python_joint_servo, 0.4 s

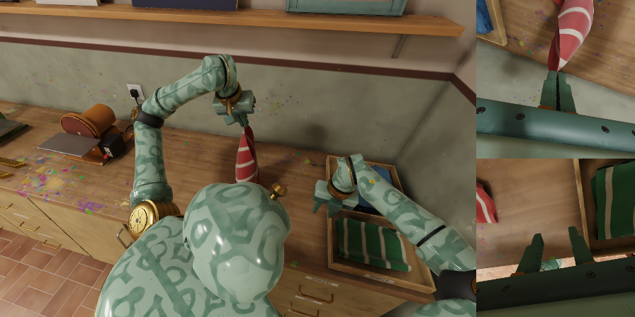R joints 123 18 -98 90 -99 98 11, 519 -21 130, 1 12 -99, 50 -86 -10, 38. L joints 144 57 -82 108 155 -138 -43, 470 290 342, 44 3 -90, -48 85 -21, 2. Torso joints 220. Base. Camera 52 -129 738, 50 53 -68, 72 -69 -1
right.servo_j([2.149, 0.307, -1.711, 1.563, -1.736, 1.709, 0.185])
right.gripper.move(0.038)
left.servo_j([2.516, 0.991, -1.433, 1.877, 2.710, -2.403, -0.748])
left.gripper.move(0.002)
torso.move(0.220)
base.move(0.000, 0.000, 0.000)

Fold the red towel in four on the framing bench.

right.servo_j([2.148, 0.306, -1.711, 1.564, -1.736, 1.709, 0.182])
left.servo_j([2.515, 0.993, -1.433, 1.881, 2.710, -2.403, -0.748])
left.gripper.move(0.000)
